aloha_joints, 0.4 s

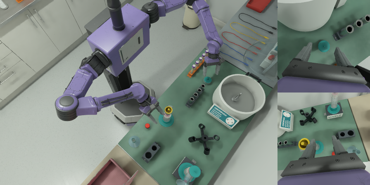R joints 135 58 41 139 32 71 71, 485 -202 221, 67 -1 -74, -1 -100 0, 54. L joints 100 70 57 101 90 44 -31, 547 309 86, 35 -36 -87, -67 -75 4, 76. Torso joints 827. Base. Camera 645 -454 1202, -32 28 -91, 76 65 -7
[1.749, 1.224, 1.001, 1.757, 1.577, 0.777, -0.542, 0.81, 2.348, 1.017, 0.719, 2.422, 0.559, 1.242, 1.247, 0.58, 0.827, 0.000, 0.000, 0.000]

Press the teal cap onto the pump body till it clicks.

[1.612, 1.173, 1.092, 1.561, 1.948, 0.906, -1.364, 0.81, 2.242, 1.064, 0.537, 2.443, 0.244, 1.498, 1.553, 0.58, 0.828, 0.000, 0.000, 0.000]
